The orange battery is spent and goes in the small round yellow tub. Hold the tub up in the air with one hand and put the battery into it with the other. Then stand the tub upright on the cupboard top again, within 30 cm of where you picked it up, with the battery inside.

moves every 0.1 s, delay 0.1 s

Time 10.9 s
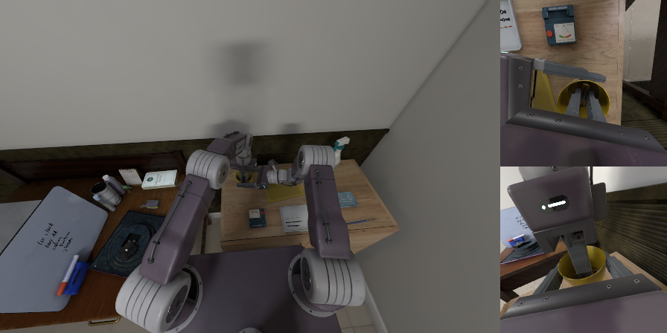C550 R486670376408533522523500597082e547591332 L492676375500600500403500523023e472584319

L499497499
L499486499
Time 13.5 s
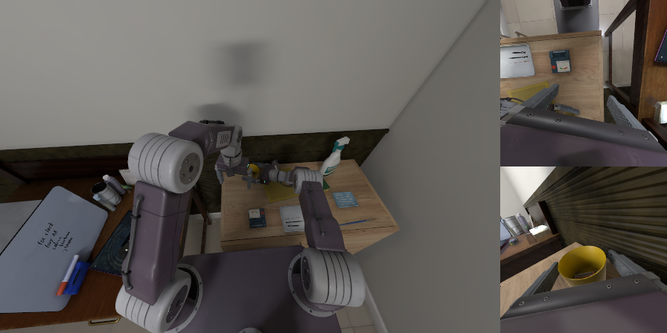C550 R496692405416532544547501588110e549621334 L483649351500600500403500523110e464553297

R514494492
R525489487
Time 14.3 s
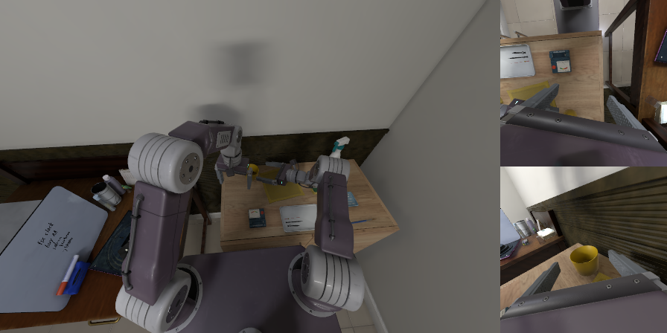C550 R516678394417532545547500588110e563603332 L483649351500600500403500523110e464553297

R503491497
hold
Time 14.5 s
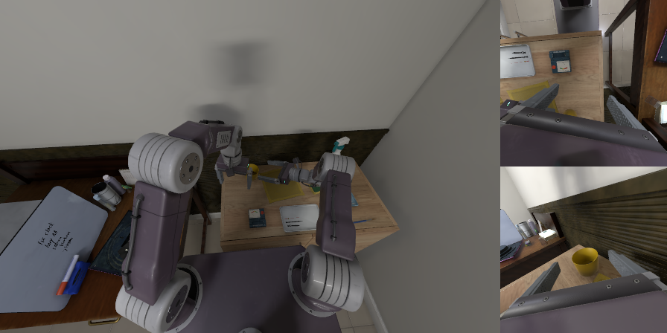C550 R518675393416532544547501588110e564599331 L483649351500600500403500523110e464553297

hold
hold
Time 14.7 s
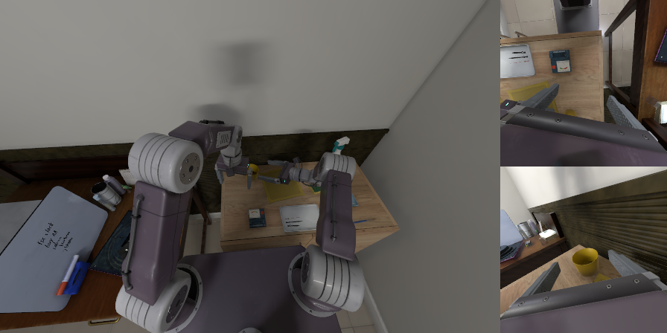C550 R518674393416532544547501588110e565598331 L483649351500600500403500523110e464553297

hold
hold
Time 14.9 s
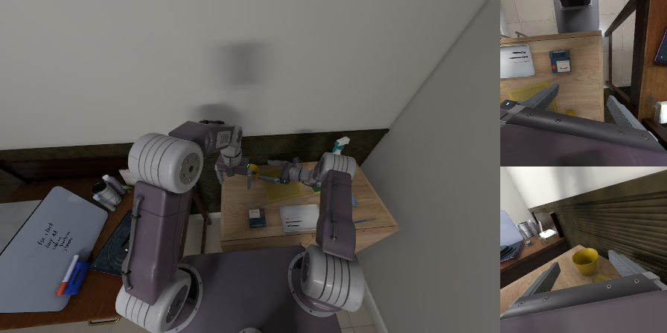C550 R518674393416532544547501588110e565598331 L483649351500600500403500523110e464553297

hold
hold
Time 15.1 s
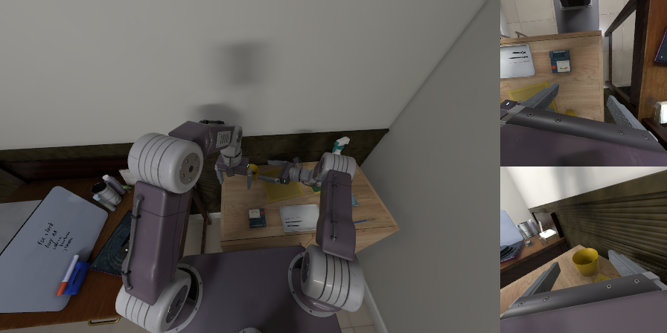C550 R518674393416532544547501588110e565598331 L483649351500600500403500523110e464553297

hold
hold
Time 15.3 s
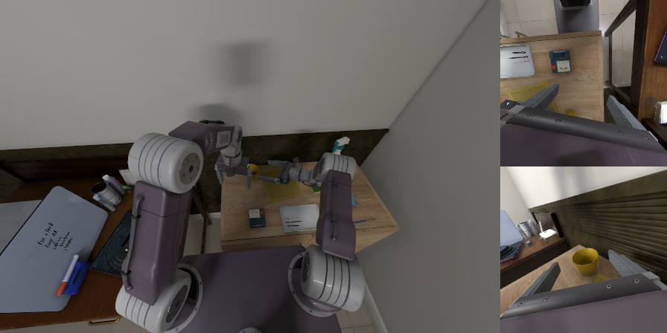C550 R518674393416532544547501588110e565598331 L483649351500600500403500523110e464553297

done
